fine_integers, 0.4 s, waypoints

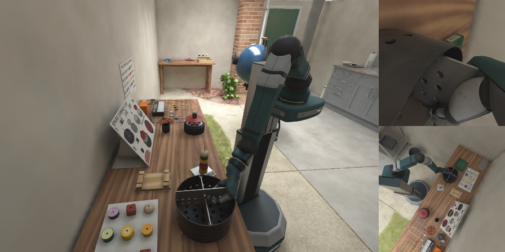R 231 -600 951, -37 -73 -58, 93 -34 -16, 0, tips 15 40 125, 24 55 125, 6 52 125. Base. Camera 578 -878 1488, -77 41 -48, 46 89 2
23073,-59952,95118,19800,14994,-11503,0,1504,3967,12458,2395,5457,12520,623,5159,12517,0,0,0

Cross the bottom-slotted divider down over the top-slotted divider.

23041,-59894,91793,19782,14984,-11529,0,1098,5256,11965,2273,4902,12329,606,4413,12100,-9,0,3
